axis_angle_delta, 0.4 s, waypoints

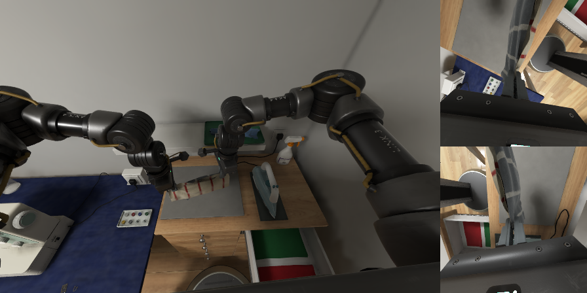R 473 -43 1128, 1 13 -99, 97 24 4, 5. L 430 143 1129, 6 -11 -99, -97 -24 -3, 3. Base. Head -5 45. Camera 131 -7 1634, 70 -6 -71, -9 -100 0

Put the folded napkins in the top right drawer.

right position: 0.0 0.0 0.0; rotation: -0.32 -0.08 -0.94 0.2; gripper: 0.4
left position: 0.0 0.0 0.0; rotation: 0.68 -0.07 0.73 0.1; gripper: 0.4
base: 0.0 0.0 -3.1
head: -0.1 0.0
